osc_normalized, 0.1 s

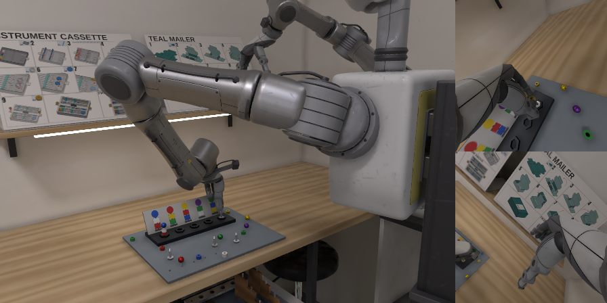R 545 -139 452, 0 0 -100, 100 0 0, 104, tips 9 -10 133, 25 112 135, 7 113 135, -11 113 131. L 532 41 59, -9 -11 -99, -70 72 -2, 1, tips 18 -38 122, 19 -64 124, 7 -48 71, -11 -46 63. Base. Camera -249 820 497, 67 -70 -23, -73 -69 -2

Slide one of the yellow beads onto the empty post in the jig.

[0.000, 0.000, 0.000, 0.000, 0.000, 0.000, -1.00, 0.000, 0.000, 0.000, 0.000, 0.000, 0.000, 0.000, 0.000, 0.000, 0.000, 0.000, 0.000, -0.002, -0.003, -0.001, 0.000, 0.000, 0.000, 1.00, 0.000, 0.000, 0.000, 0.000, 0.000, 0.000, 0.000, 0.006, 0.008, 0.000, 0.001, 0.008, 0.000, 0.000, 0.000]
